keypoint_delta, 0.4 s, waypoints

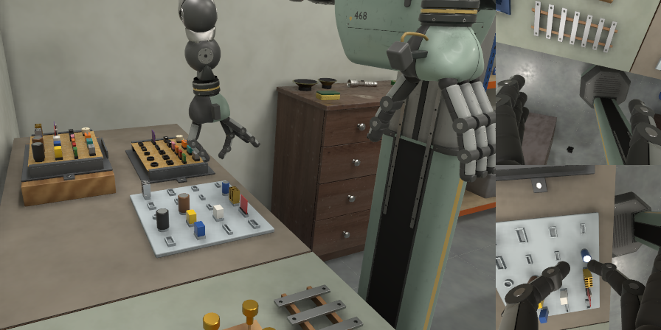R -70 333 907, 10 99 5, 90 -11 41, 21, tips 0 -20 145, 23 99 132, 0 19 147, -23 102 129. L 228 161 491, 1 100 -1, -55 1 84, 126, tips 0 76 145, 23 -74 147, 0 -74 147, -23 -74 147. Base. Camera 433, 1 37 93, 100 -3 0

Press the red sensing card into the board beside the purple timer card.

R576531392495500498503499502t500500500i500504496m500500500r500500500 L501500499 B500500500
